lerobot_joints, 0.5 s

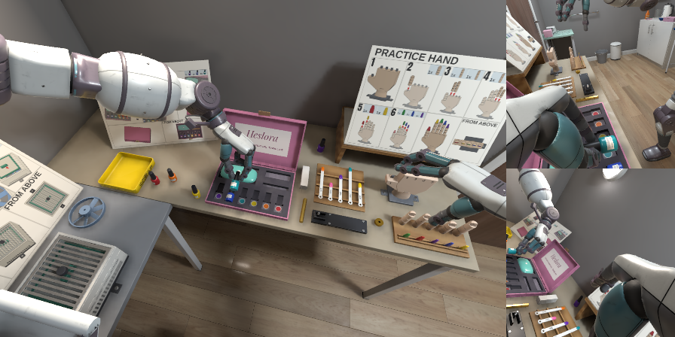R joints -12 53 16 132 78 -46 -23, 482 -301 252, 31 28 -91, 68 60 42, 119, tips 21 -14 152, 30 130 154, 6 130 155. L joints 95 47 -118 94 135 -52 -61, 531 163 104, -41 -1 -91, -6 100 1, 1, tips 21 -43 153, 24 -74 154, 9 -56 79. Torso joints 553. Base. Head 13 54. Camera 120 16 743, 57 13 -81, 22 -98 0
{"right_j1.pos": -11.9, "right_j2.pos": 52.8, "right_j3.pos": 16.5, "right_j4.pos": 131.6, "right_j5.pos": 78.2, "right_j6.pos": -46.2, "right_j7.pos": -23.0, "right_grip.pos": 100, "right_thumb_x.pos": 21.4, "right_thumb_y.pos": -13.6, "right_thumb_z.pos": 151.9, "right_index_x.pos": 29.9, "right_index_y.pos": 129.6, "right_index_z.pos": 153.6, "right_middle_x.pos": 5.8, "right_middle_y.pos": 130.3, "right_middle_z.pos": 154.5, "left_j1.pos": 94.9, "left_j2.pos": 47.3, "left_j3.pos": -118.0, "left_j4.pos": 93.5, "left_j5.pos": 135.3, "left_j6.pos": -51.7, "left_j7.pos": -60.6, "left_grip.pos": 1, "left_thumb_x.pos": 21.1, "left_thumb_y.pos": -43.2, "left_thumb_z.pos": 153.0, "left_index_x.pos": 23.9, "left_index_y.pos": -73.9, "left_index_z.pos": 154.4, "left_middle_x.pos": 9.0, "left_middle_y.pos": -55.7, "left_middle_z.pos": 78.8, "t1.pos": 552.9, "forward.pos": 0.0, "left.pos": 0.0, "turn_left.pos": 0.0, "pan.pos": 12.8, "tilt.pos": 54.4}

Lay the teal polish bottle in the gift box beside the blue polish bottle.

{"right_j1.pos": -12.0, "right_j2.pos": 52.7, "right_j3.pos": 16.6, "right_j4.pos": 131.6, "right_j5.pos": 78.4, "right_j6.pos": -46.1, "right_j7.pos": -23.2, "right_grip.pos": 100, "right_thumb_x.pos": 21.2, "right_thumb_y.pos": -13.5, "right_thumb_z.pos": 151.9, "right_index_x.pos": 30.0, "right_index_y.pos": 129.5, "right_index_z.pos": 153.6, "right_middle_x.pos": 5.7, "right_middle_y.pos": 130.2, "right_middle_z.pos": 154.5, "left_j1.pos": 85.7, "left_j2.pos": 41.2, "left_j3.pos": -113.1, "left_j4.pos": 82.4, "left_j5.pos": 138.7, "left_j6.pos": -59.0, "left_j7.pos": -62.3, "left_grip.pos": 0, "left_thumb_x.pos": 24.1, "left_thumb_y.pos": -54.2, "left_thumb_z.pos": 149.9, "left_index_x.pos": 25.0, "left_index_y.pos": -64.8, "left_index_z.pos": 151.8, "left_middle_x.pos": 9.0, "left_middle_y.pos": -55.9, "left_middle_z.pos": 78.9, "t1.pos": 552.5, "forward.pos": -0.1, "left.pos": 0.0, "turn_left.pos": 0.0, "pan.pos": 12.8, "tilt.pos": 54.4}
